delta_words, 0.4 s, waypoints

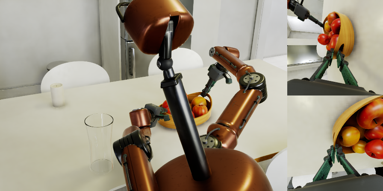R 328 793 1719, -35 90 27, -67 -4 -74, 4. L 95 796 1498, 41 36 84, -30 92 -24, 14. Camera 1618, 0 43 91, 100 0 0

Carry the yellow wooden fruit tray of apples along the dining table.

R left 1 up 24 near 2 tipleft 1 close 4 L up 26 near 1 tipaway 1 close 14
